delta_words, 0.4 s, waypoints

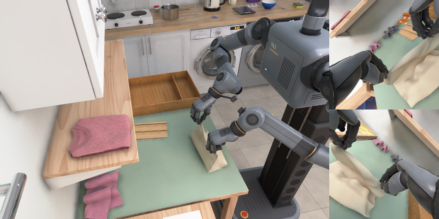R 136 753 809, -10 99 -4, -92 -10 -37, 0, tips 17 44 121, 24 56 124, 6 56 124, -13 52 121. L 174 756 633, -10 100 0, 99 10 7, 0, tips 17 -48 121, 24 -56 124, 6 -48 121, -14 -43 56. Base. Camera 1699, -3 64 77, 100 5 0

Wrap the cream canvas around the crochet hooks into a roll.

R right 38 down 5 away 9 tipnear 3 ccw 1 tipleft 7 open 1t503518492i499487495m500494497r500500500 L right 32 down 4 away 7 tipnear 1 cw 1 tipleft 8t503485493i499513495m500505497r500500500 B500500500
